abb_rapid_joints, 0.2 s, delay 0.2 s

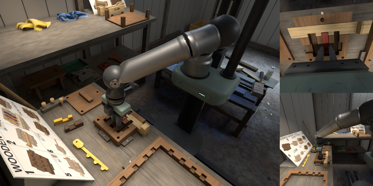R joints 145 -56 120 93 54 63 -40, 600 -32 42, 0 0 -100, 0 100 0, 17. Torso joints 483. Base. Camera 911 340 622, -58 -49 -66, -68 73 6
MoveAbsJ [145.3,-56.4,120.2,93.3,53.8,63.2,-40.4], vmax, fine, tool0;
g_MoveTo 16.8;
Set_torso [482.5];
Set_base [0.0,0.0,0.0];

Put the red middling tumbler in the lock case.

MoveAbsJ [145.0,-57.1,119.6,93.3,54.8,63.5,-40.9], vmax, fine, tool0;
g_MoveTo 0.1;
Set_base [0.0,0.1,0.0];
